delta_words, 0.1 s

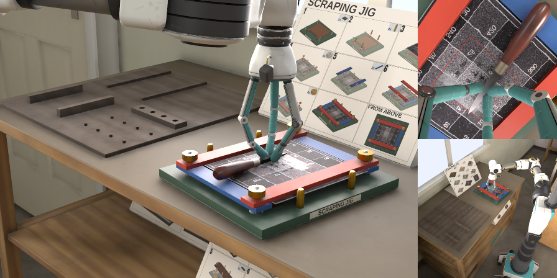R 108 457 1115, -2 100 -2, -73 0 68, 5, tips 0 -12 199, 2 5 198, -7 5 198. Base. Camera 508, 0 36 93, 100 0 0

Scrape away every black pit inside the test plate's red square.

R right 29 down 4 near 45 cw 24 close 5t500506499i495493498m505497499 B500500500
